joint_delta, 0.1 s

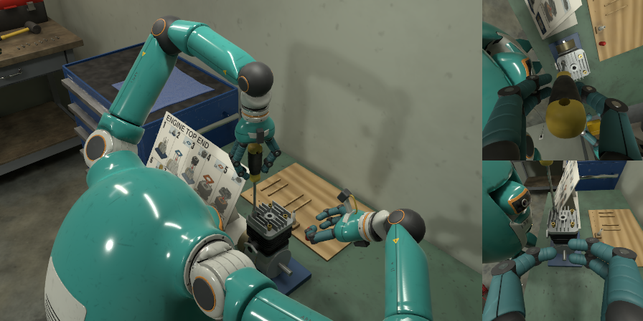R joints 3 98 26 122 -28 68 -156, 319 -217 287, -7 83 -56, 100 7 -1, 16, tips 0 -17 129, 12 16 130, -12 16 131. L joints 154 41 -85 104 -42 84 68, 279 -52 373, 1 -1 -100, 91 -41 1, 32, tips 0 26 145, 12 -24 147, -12 -23 146. Torso joints 446. Base. Camera -285 -659 1017, 52 61 -60, 76 -65 0

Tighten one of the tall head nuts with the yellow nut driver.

R500500502500500501502501t500499500i500500500m500500500 L500498504499497502788498t500498500i500502500m500501500
